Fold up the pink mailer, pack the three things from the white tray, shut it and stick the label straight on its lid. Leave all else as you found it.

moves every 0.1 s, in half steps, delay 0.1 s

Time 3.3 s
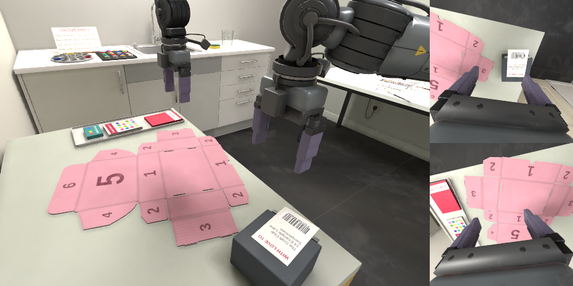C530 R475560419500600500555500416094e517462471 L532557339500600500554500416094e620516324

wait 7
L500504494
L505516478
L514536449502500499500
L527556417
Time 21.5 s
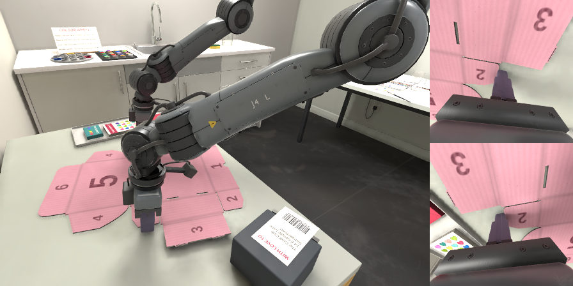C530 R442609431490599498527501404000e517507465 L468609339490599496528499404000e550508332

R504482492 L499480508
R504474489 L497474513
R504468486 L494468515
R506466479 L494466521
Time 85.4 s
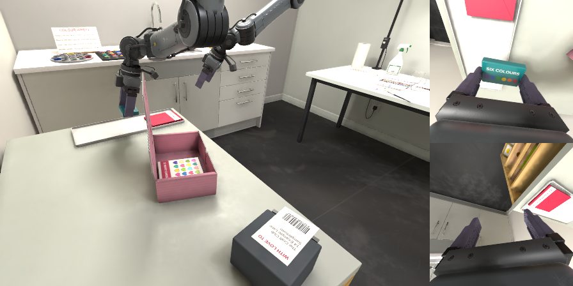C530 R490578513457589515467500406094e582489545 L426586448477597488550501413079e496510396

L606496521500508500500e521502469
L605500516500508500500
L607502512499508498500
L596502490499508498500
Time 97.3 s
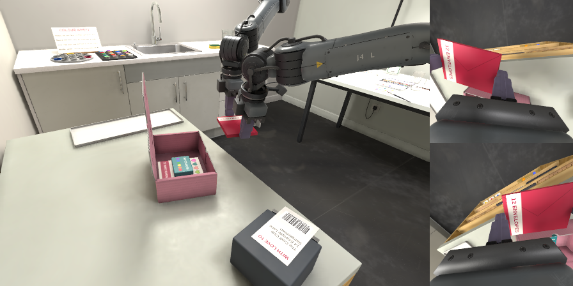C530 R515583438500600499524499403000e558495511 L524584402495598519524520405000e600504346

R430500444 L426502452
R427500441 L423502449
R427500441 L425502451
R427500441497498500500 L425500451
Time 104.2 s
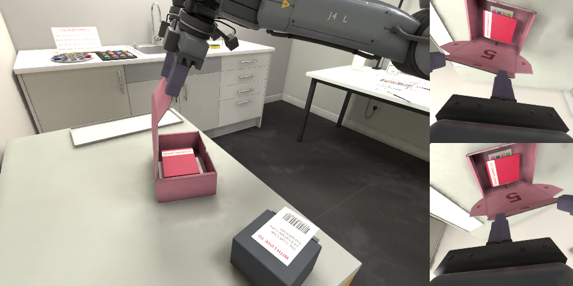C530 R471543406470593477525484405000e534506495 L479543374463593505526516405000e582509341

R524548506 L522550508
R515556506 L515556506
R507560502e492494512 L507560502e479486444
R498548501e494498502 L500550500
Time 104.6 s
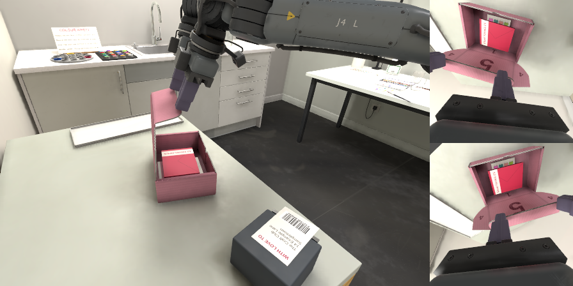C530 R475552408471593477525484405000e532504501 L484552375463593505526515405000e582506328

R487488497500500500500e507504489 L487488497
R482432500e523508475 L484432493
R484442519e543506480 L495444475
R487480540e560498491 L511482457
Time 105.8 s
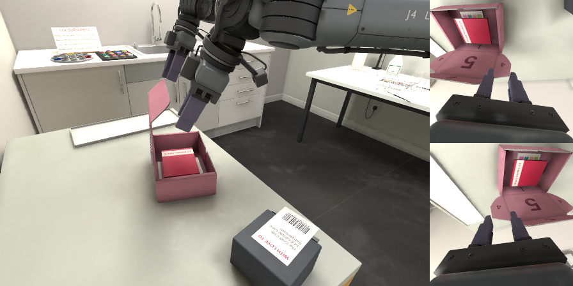C530 R468550427466589470547488413040e561501493 L487550355455589508502511401034e597502330

R459522495501468517500 L462524482492532515500
R464520491501468517500 L465520490492532515500
R473518489501468517500 L471518493492530515500
R477514491500472516500 L476514497492528515500
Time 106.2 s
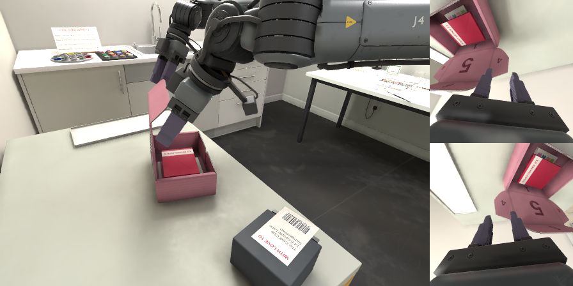C530 R460555428463584461569497427040e552503498 L480555350448584515477503403040e593500321

R486508496498484510500 L486508499495518509500
R496504498500494503500
hold
R500498500500500500500
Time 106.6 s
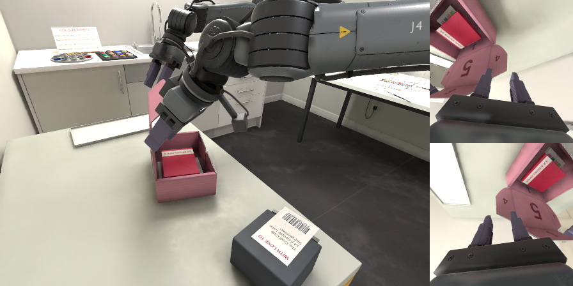C530 R456557427462581455580504440040e548503501 L476557349444581520461496408040e591500317

R500502497 L498504501500500500500
R491526486500498503500 L484526509498504501500
R482546476500498506500 L469546513498506504500
R487544475497504505500 L471544519501500504500
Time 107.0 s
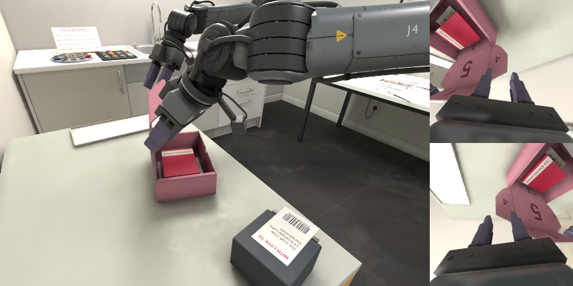C530 R455560425462581455580505441040e547503500 L475560350444581520460495409040e590500318

R501534476494510502500 L487532522503490503500
R508522485491518502500 L499520517505480506500
R508510494488526505500 L503510510509474511500
R512506495485530507500 L508506509510472512500
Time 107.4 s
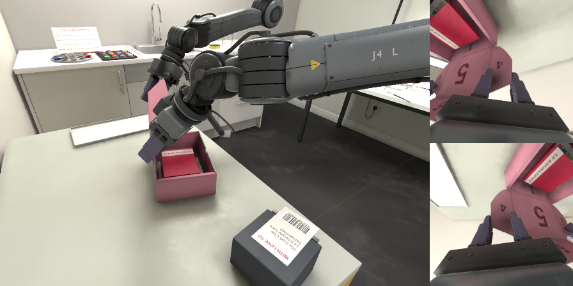C530 R453567421456577454576504435040e549504495 L470567353440578518466495406041e588503324

R512504498485530507500 L509506508510470515500
R510504497485528507500 L508504509509470516500
R509504498486528509500 L506504508507472515500
R509504495488528510500 L505502509507472515500
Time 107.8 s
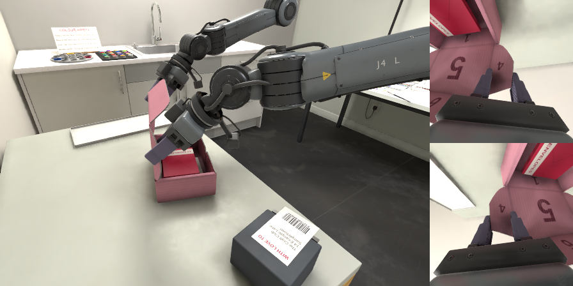C530 R455568421442570458559500419041e560503490 L472568354429570508488499401041e596503332

R509504495486528512500 L505502509506472516500
R510502494486528512500 L506504510506472516500
R509502492489528512500 L506504510506472516500
R508504494491528511500 L503502510503472516500
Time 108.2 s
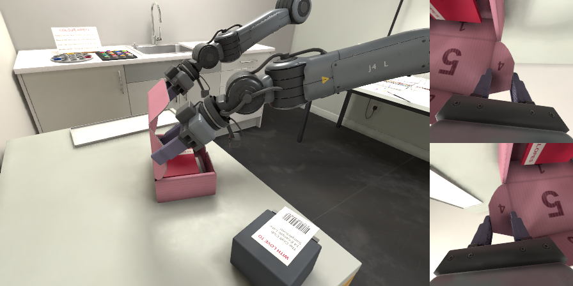C530 R457568420428561466540497409041e568501481 L473569355421561494509503400041e600504344

R509504492492526509500 L503504510502472514500
R518504485495518507500 L508504522501482507500
R524504482497506503507 L513504525501494502507
R515506521497496500500 L525506487503504500500
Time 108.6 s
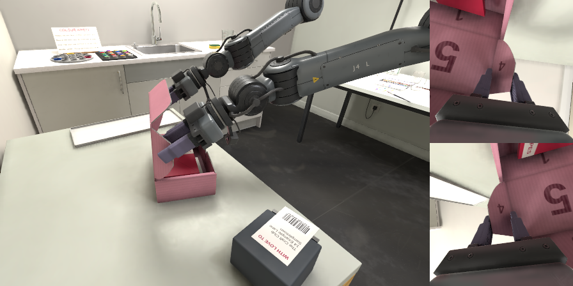C530 R459569419419554477524495403041e574499471 L475569358418554480527505404041e601504356

R499510574499492498500 L537510438503508500500
R493512600497492497500 L541512408502508499500
R482510596497490497500 L529510407502508499500
R449506554499490498500 L481506427502510499500
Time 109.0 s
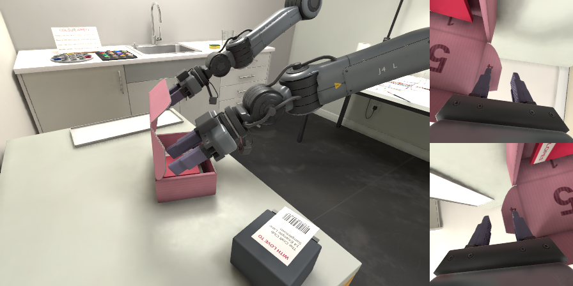C530 R460571431420554473527493404048e574497483 L482571347418554484523506403048e607501346

R416504508499492498500 L429504453502510499500
R397500480499492498500 L399500467502508499500
R406500475500492497500 L407500479502508499500
R446500483 L445500491
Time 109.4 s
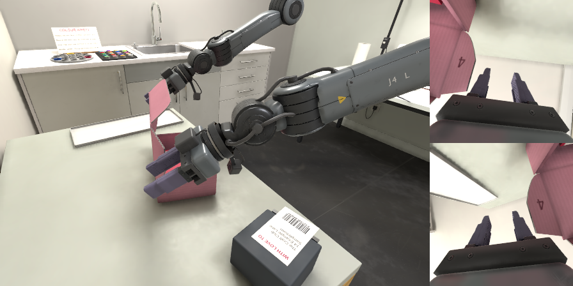C530 R444572436423555467534492406048e561503489 L470572335417555490516507402048e598504336

L485500497
L504502502502500499500
hold
hold
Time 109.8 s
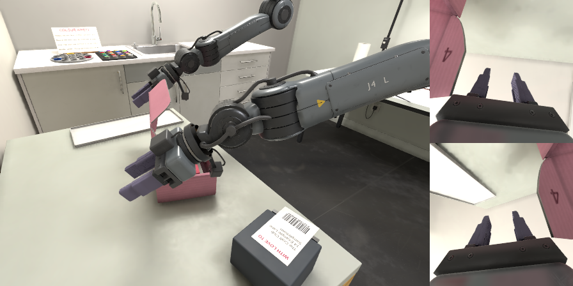C530 R438572434424556466536492407048e554505488 L464572334417556492514508401048e592505334

L500500500
hold
hold
R500502500 L501502502
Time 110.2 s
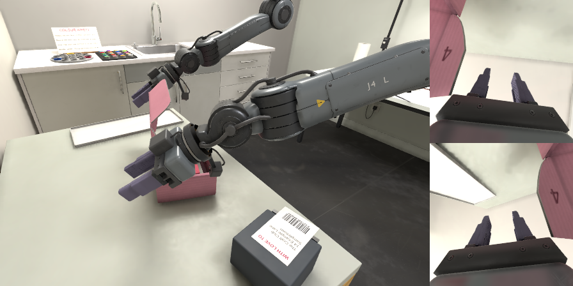C530 R438572434424556466536492407048e554505488 L463572334417556492514508401048e592505334

R501502502
hold
hold
hold
R508500488 L502500514
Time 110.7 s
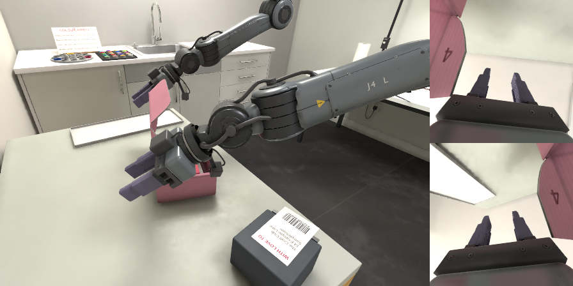C530 R438572434424556466536492407048e555505488 L463573334417556492514508401048e592505334

R518500477 L505500527
R530502480 L517502530
R538502486 L527502529
R544502481 L532502538
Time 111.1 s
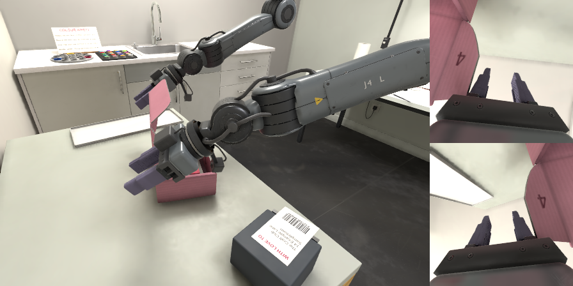C530 R441572431424556466536492407048e557504486 L465573339417556492514508401048e593505337

R546502471 L527500548
R540500461 L517500551
R530500454498498501500 L504500551501502502500
R513500460492486499500 L494500542508514504500
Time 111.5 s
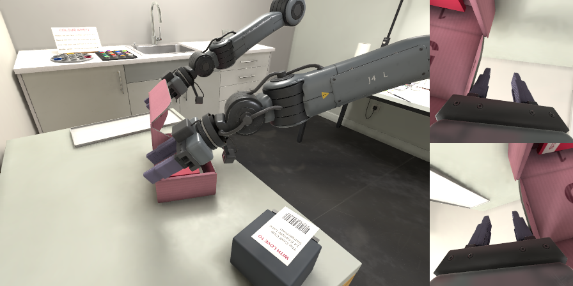C530 R451573426424556466536492407047e564502484 L471573348417556493514508401047e598505342

R501500470485476494500 L488500526515524503500
R496500485489482491500 L489502515515518496500
R501502492497492487500 L498502510509508489500e489498475
R516504494502496480500 L513504512509504482500
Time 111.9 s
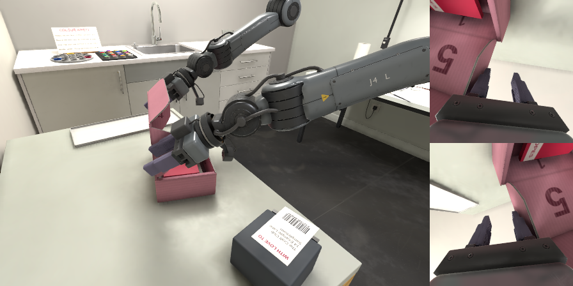C530 R452573420431556454546484412047e560503488 L469573353417556506503516401047e596504337

R529506497503498476500 L526506515509502477500
R543514501500494472500 L537514519512506474500
R554524502498490470500e503496516 L548524523515510474500
R555534503501482476500e495498519 L549534524510518478500
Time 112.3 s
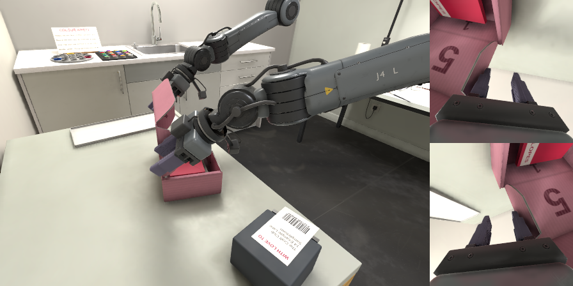C530 R457574421442567454545478413047e560502490 L474574354427567512503521402046e597503333

R551542502503476482500e481500524 L546542524506524482500
R540546498507474486500 L538548520500526484500
R530546496508474488500 L525548518498526486500
R519540492508474488500 L514542514498526486500
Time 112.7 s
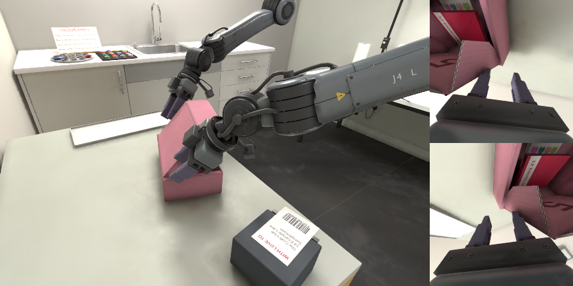C530 R466582424459575448554474420047e557502495 L483582357439575525492525404047e596502327

R508530491508478488500 L506530510498522486500
R500514494509480492500 L498514504495520488500
R496496498509480495500 L495498497492520491500
R481476511510478497500 L488478479492520491500
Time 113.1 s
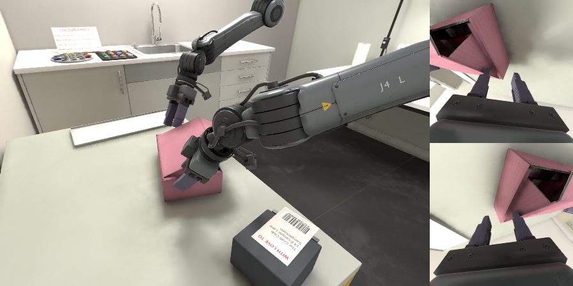C530 R468588423474581448565475428047e548504498 L485588359452581533478525406047e589502323

R467462523510480497500 L485462463494520492500
R474472519506488498500 L487470469495512497500
L497492487497504497500
L504502502
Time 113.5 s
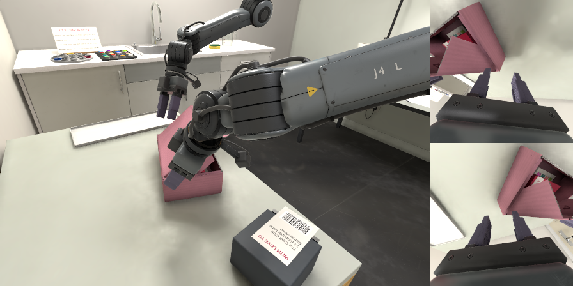C530 R463582426482585450574478436048e539504501 L482582353460585534467522408048e583501316

R498500501
R497498500
hold
hold
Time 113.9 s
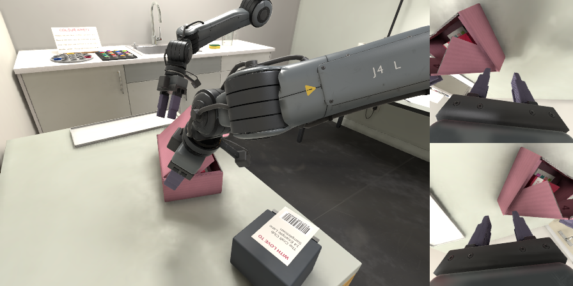C530 R464582427483585450574478436048e539504501 L483582353461585535467522408048e582501316

L498500501
hold
hold
hold
R472496500501486504500 L522476508495514507500
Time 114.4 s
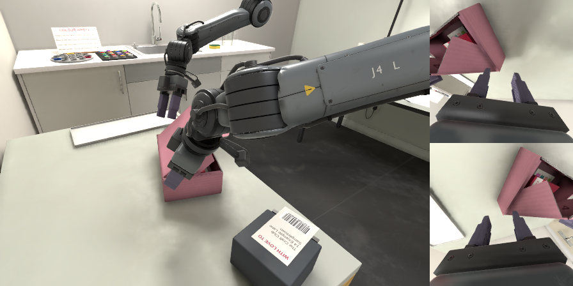C530 R464582427483585450574477436048e539504501 L483582353461585535467522408048e582501316

R443494498502472509500 L545454517490526513500
R430492491502468509500 L554446517487530516500
R438492482502468509460 L555446519486530514505
R464496460502468509460 L554446520488530513500
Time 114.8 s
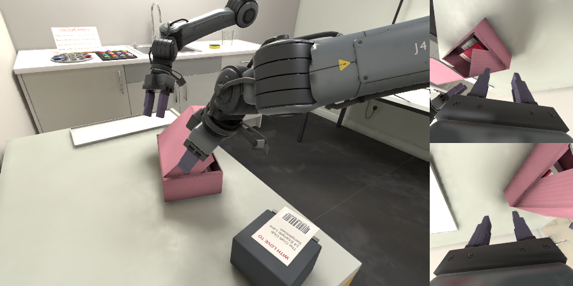C530 R452581425488585448586483452048e526504500 L492572357460584535449511415048e590497311

R494502440502470509460 L552448522489530515500
R513506429502470509460 L547452534489530515500
R522508429502468509500 L534458550489528515500
R524506433502468509500 L508474566489528515500
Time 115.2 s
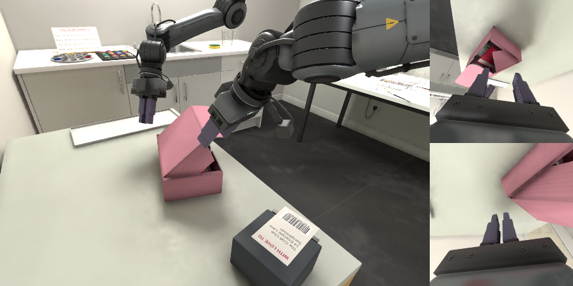C530 R451581412495585447596490474006e514505494 L503561363459583537430497429053e599489305

R524506433502468509500 L492490575488530513500
R524510433501468510500 L480498579486530514500
R524514435501470510500 L478500576487530516500
R526524441502470509500 L481504574489530515500
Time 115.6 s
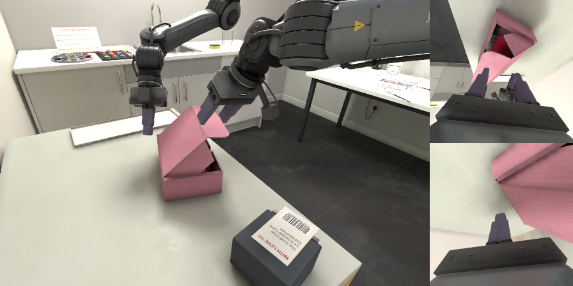C530 R457583397502585447600497498000e509506486 L501559380458583538417482447053e597493310

R523532452502468509500 L481508568488530513500
R516534466502468509500 L482510559486530514500
R513534478502472509500 L486512546489526515500
R512532490500482506500 L494518524494516508500
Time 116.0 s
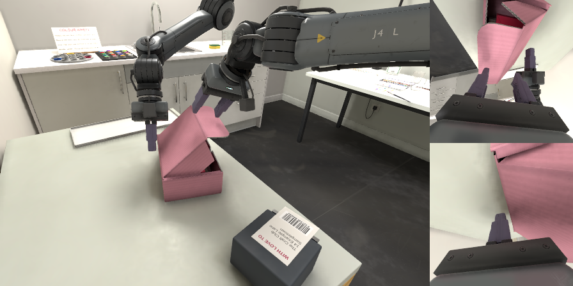C530 R461590388508586450597503522000e503505477 L497561394458582539410468470053e590500317

R510530499 L500522506
R505518503 L498524501
L496528498
L490530498
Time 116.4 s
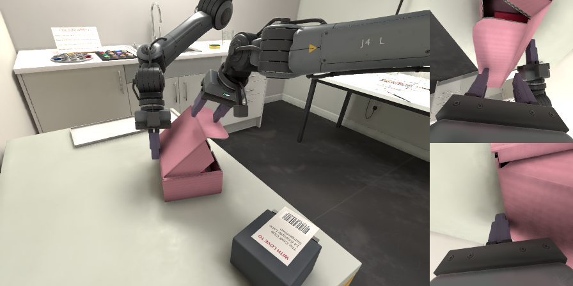C530 R463595387510586450596505527000e501505475 L496566396458582540410466474053e587501318

L486528496500500500495
L482526494
L481524493500500500490
L482518494
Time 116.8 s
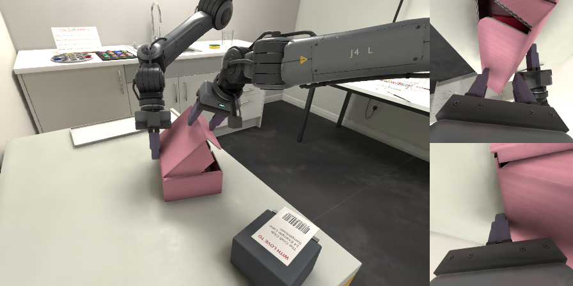C530 R463595387509586450596505527000e501505475 L493572395459582540409466475045e585502320

L479514494498500501494
L482510494
L486510496498498504500
L497518500496498517500
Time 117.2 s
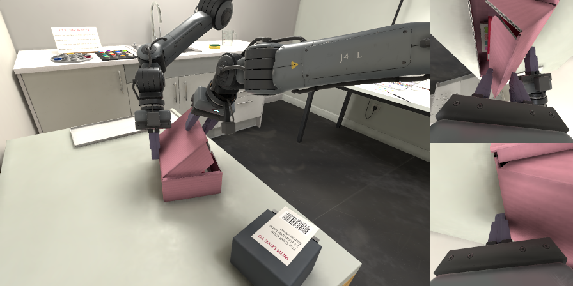C530 R463595387509586450596505527000e501505475 L490574394458582540409466475038e582503321

L510528502493500529500
L517534504491500533500
L515534503490498535500
L514534501490498535500
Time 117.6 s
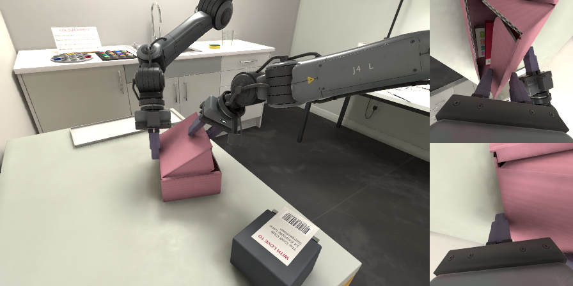C530 R463595387510586450596505527000e501505475 L492580395442573536418447477038e586503322

L513532503490500529504
L511518501498500504500
L511504501506500476514
R497500497501500502500 L513500503509500464500
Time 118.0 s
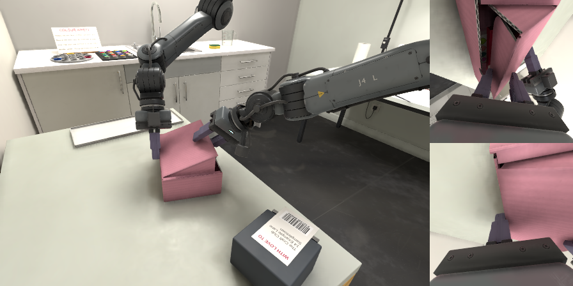C530 R463595387510586450596505527000e501505475 L494585396434567534425438478043e590503326

R499500498 L510500502509500464512
L512504505510500465500
L514508504510500465506
L517516504508500469500
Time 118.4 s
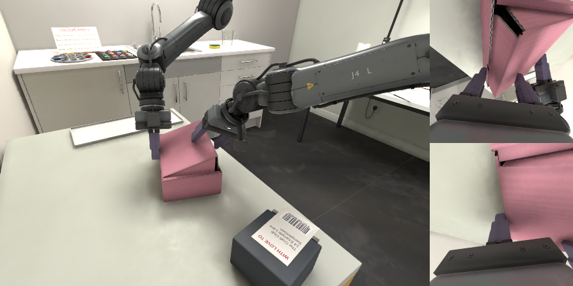C530 R463595387509587451596505527000e501505475 L497585396454580539411461475068e587503323

R497496500 L515522503505500475500
R488474502 L514528504503502485500
R477452507 L507530502
R481440527e502498530 L504526502
